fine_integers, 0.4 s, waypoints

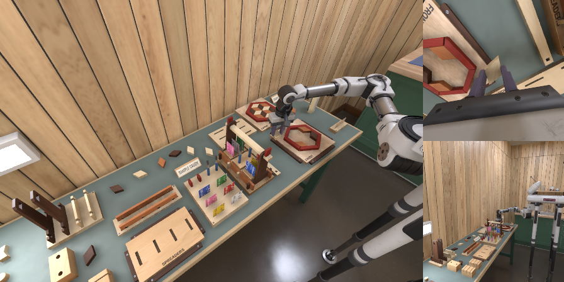R 672 29 89, 0 0 -100, 40 92 0, 33. Base. Camera 243 703 809, 58 -38 -72, -58 -82 -4
67198,2929,8882,6449,30715,-30,3290,0,0,0

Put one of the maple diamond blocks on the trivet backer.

62173,-9429,9429,14023,28143,-105,2302,1,4,0
